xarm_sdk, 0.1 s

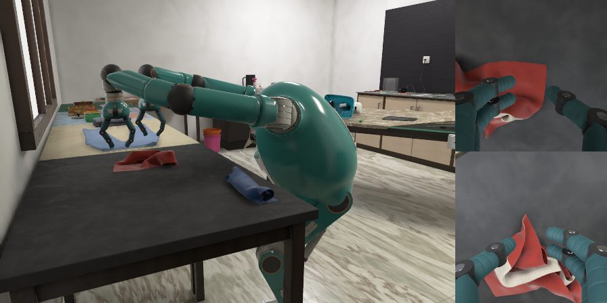R 573 7 944, 0 -1 -100, -100 -7 0, 36, tips 0 -27 145, 12 26 147, -12 26 147. L 642 211 943, -1 -1 -100, 97 25 -1, 36, tips 0 27 146, 12 -26 147, -12 -26 146. Base. Camera 244 1382 1188, 1 -97 -24, -100 -1 -2
right.set_servo_cartesian([573.0, 7.1, 943.6, 179.9, -0.6, -86.2])
right.set_gripper_position(240)
right.move_thumb(0.0, -26.9, 145.3)
right.move_index(11.5, 25.8, 146.5)
right.move_middle(-11.5, 25.9, 146.6)
left.set_servo_cartesian([642.2, 211.3, 943.0, -179.6, 0.2, 104.3])
left.set_gripper_position(241)
left.move_thumb(0.0, 26.6, 145.7)
left.move_index(11.5, -26.2, 146.6)
left.move_middle(-11.5, -26.1, 146.3)
base.move(0.0, 0.0, 0.0)

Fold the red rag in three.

right.set_servo_cartesian([575.0, 8.7, 928.1, 179.9, -0.6, -85.7])
right.set_gripper_position(241)
right.move_thumb(0.0, -26.9, 145.2)
right.move_index(11.5, 26.0, 146.5)
right.move_middle(-11.5, 26.2, 146.7)
left.set_servo_cartesian([646.2, 210.4, 928.4, -179.1, 0.1, 105.3])
left.set_gripper_position(242)
left.move_index(11.5, -26.3, 146.5)
left.move_middle(-11.5, -26.3, 146.2)
